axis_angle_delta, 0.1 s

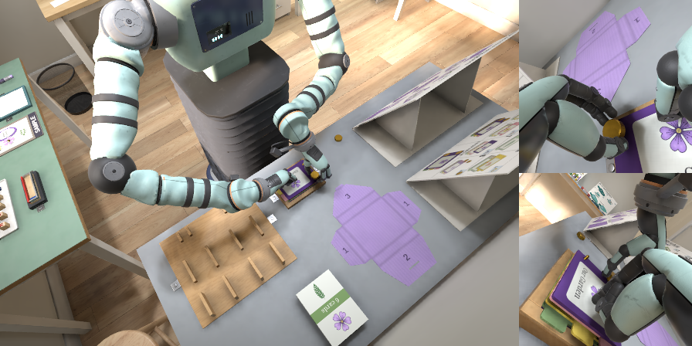R 385 -55 32, 4 42 -91, 8 90 42, 0, tips 18 37 68, 14 41 105, 5 37 63. L 413 24 40, -1 -1 -100, -94 -34 1, 23, tips 12 -21 105, 20 -57 105, 6 -56 105. Base. Camera 714 -304 819, -45 22 -86, 57 82 -9

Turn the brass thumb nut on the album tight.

right position: 0.0 0.0 -0.3; rotation: -0.92 0.38 -0.12 0.2; thumb: 0.0 0.1 0.0; index: -0.1 0.5 0.1; middle: 0.0 0.0 0.0
left position: -0.1 0.0 -0.1; rotation: 0.12 -0.08 0.99 4.0; gripper: 2.0; thumb: 0.0 0.2 0.0; index: 0.0 0.5 0.0; middle: 0.0 0.5 0.0
base: 0.0 0.0 0.0
